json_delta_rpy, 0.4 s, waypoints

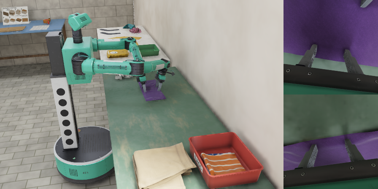R 655 -98 16, -25 -2 -97, 5 -100 1, 66. L 541 -99 16, 14 1 -99, 5 -100 0, 65. Base. Camera 287 -2092 968, 10 89 -45, 99 -13 -3

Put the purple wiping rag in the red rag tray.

{"right": {"position": {"x": -0.8, "y": -0.1, "z": -2.5}, "rotation": {"roll": -0.1, "pitch": 0.0, "yaw": 0.0}, "grip": 0.51}, "left": {"position": {"x": 0.5, "y": -0.3, "z": -2.8}, "rotation": {"roll": 0.0, "pitch": 0.1, "yaw": 0.0}, "grip": 0.51}, "base": {"forward": 0.0, "left": -0.4, "turn_left": 0.0}}
